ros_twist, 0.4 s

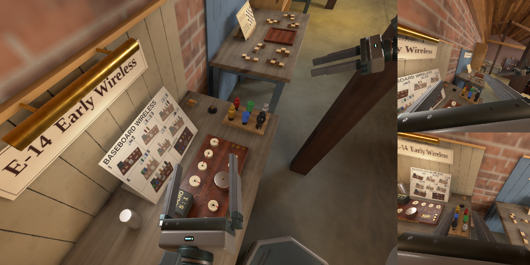R 458 -513 383, 84 20 -51, 25 -97 3, 53. L 533 33 416, 54 -84 -7, -76 -52 40, 128. Base. Camera 405 170 800, 41 -43 -81, -78 -62 -7

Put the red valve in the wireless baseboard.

right_twist: {linear: {x: 0.144, y: -0.024, z: -0.186}, angular: {x: -0.07, y: 0.42, z: -0.13}}
right_gripper: {position: 0.053}
left_twist: {linear: {x: 0.000, y: 0.000, z: 0.000}, angular: {x: 0.00, y: 0.00, z: 0.00}}
left_gripper: {position: 0.128}
cmd_vel: {linear: {x: 0.000, y: 0.000}, angular: {z: 0.000}}
